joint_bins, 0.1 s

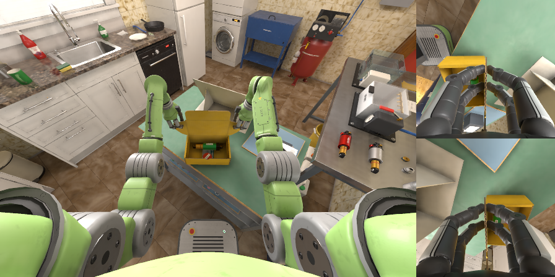R joints 0 8 82 19 143 130 -44, 597 -158 995, 8 17 -98, -100 2 -8, 0, tips 18 -7 146, 18 6 146, -18 7 146, -18 -7 146. L joints 0 12 64 40 68 -145 -120, 601 159 997, 8 -17 -98, 100 -2 9, 0, tips 18 7 146, 18 -6 146, -18 -6 146, -18 7 146. Torso joints 726. Base. Head 0 54. Camera 108 0 1563, 58 0 -81, 0 -100 0

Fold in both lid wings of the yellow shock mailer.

128 117 133 138 129 127 145 0 128 128 128 128 128 128 128 128 128 128 128 128 129 117 136 133 127 132 141 0 128 128 128 128 128 128 128 128 128 128 128 128 128 128 128 128 128 128
